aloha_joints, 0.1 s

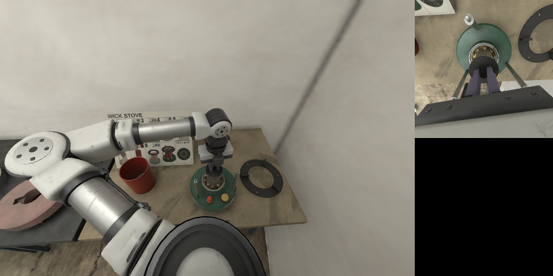R joints -64 103 81 139 76 86 92, 548 -41 198, 1 0 -100, 21 -98 0, 15. Torso joints 673. Base. Camera 251 -3 666, 70 -3 -71, -4 -100 0
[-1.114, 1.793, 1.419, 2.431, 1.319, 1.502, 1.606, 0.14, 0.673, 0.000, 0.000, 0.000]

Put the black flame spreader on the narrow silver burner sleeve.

[-1.115, 1.792, 1.419, 2.431, 1.319, 1.502, 1.606, 0.27, 0.673, 0.000, 0.000, 0.000]
